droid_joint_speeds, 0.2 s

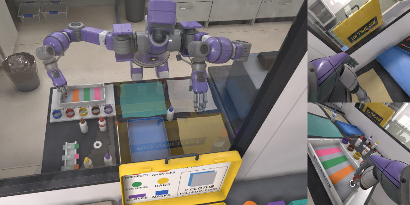R joints 140 133 -89 109 113 -78 -49, 249 -525 69, 0 0 -100, 91 42 0, 0, tips 17 41 123, 25 61 126, 5 47 122, -10 43 56. L joints 150 36 -77 105 79 -97 67, 546 88 262, 0 0 -100, -100 0 0, 96, tips 15 12 123, 21 -106 124, 4 -106 125, -13 -107 122. Torso joints 236. Base. Camera 1295 -255 1169, -63 14 -76, 16 99 5

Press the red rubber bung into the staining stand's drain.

[0.03, 0.02, -0.02, -0.02, 0.04, 0.01, -0.04, 1.00, 0.000, 0.000, 0.000, 0.000, 0.000, 0.000, 0.000, 0.000, 0.000, 0.000, 0.000, 0.000, 0.00, 0.00, 0.00, 0.00, 0.00, 0.00, 0.00, 0.00, 0.000, 0.000, 0.000, 0.000, 0.000, 0.000, 0.000, 0.000, 0.000, 0.000, 0.000, 0.000, 0.000, 0.000, 0.000, 0.00]
